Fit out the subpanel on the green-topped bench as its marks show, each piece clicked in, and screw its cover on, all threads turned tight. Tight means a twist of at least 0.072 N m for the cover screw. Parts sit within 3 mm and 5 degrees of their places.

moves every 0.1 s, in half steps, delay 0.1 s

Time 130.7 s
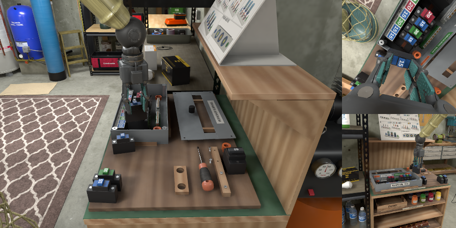C530 R473596433500600500595500530041e394455400

R494510525502534499500e506506506
R498510513502520499500e511504496
R498508507500508500500e514502491
R499504503500502500500e510500492
R498502501e505500496
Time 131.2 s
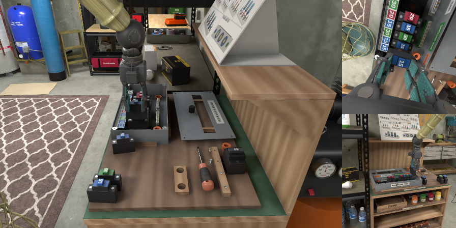C530 R472599439500600500600500503041e395457402

hold
hold
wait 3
R502500499
hold
hold
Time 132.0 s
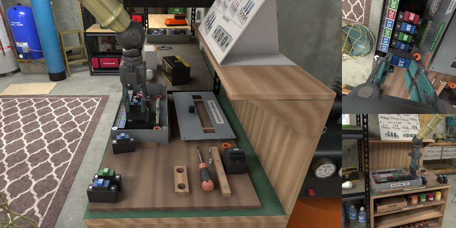C530 R472599439500600500600500503041e395457402

hold
R498504501
R497512499
R497526499
R500538500
R500548500
